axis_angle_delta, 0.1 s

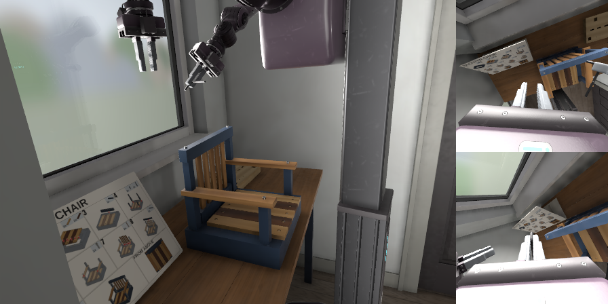R 415 63 522, 24 67 -70, -25 -65 -72, 4. L 408 233 575, 0 0 -100, -24 -97 0, 20. Base. Camera -190 731 546, 56 -78 -29, -82 -56 -7

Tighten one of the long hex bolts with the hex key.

right position: -0.8 1.0 0.2; rotation: -0.46 -0.89 0.01 0.6; gripper: 0.0
left position: -0.8 1.0 0.1; rotation: -0.79 -0.61 0.00 0.5
base: -3.9 2.7 5.5
